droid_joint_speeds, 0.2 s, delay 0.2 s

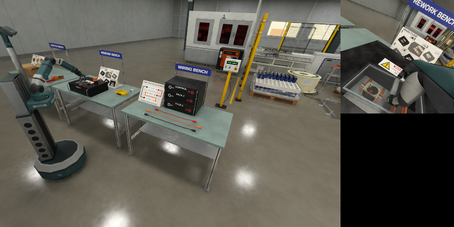R joints -55 42 84 14 21, 434 579 979, -14 18 -97, 79 62 0, 28, tips 12 16 124, 15 74 125, 6 43 66. Torso joints 651. Base. Camera 663 -1863 1804, 39 76 -53, 90 -42 6

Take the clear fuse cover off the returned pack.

[0.08, 0.77, -1.47, 0.71, -0.02, 0.87, 0.005, -0.001, 0.000, 0.000, 0.000, 0.000, 0.000, 0.003, -0.008, 0.000, 0.000, 0.000, 0.00]
